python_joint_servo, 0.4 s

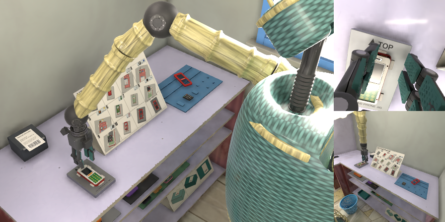R joints 115 -12 25 82 -31 -37 52, 787 118 69, 1 0 -100, -9 -100 0, 43. Torso joints 741. Camera -107 826 1264, 43 -62 -65, -82 -58 1
arm.servo_j([2.001, -0.212, 0.433, 1.430, -0.538, -0.638, 0.906])
arm.gripper.move(0.043)
torso.move(0.741)

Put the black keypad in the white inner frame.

arm.servo_j([2.068, -0.145, 0.390, 1.628, -0.588, -0.513, 0.919])
torso.move(0.743)
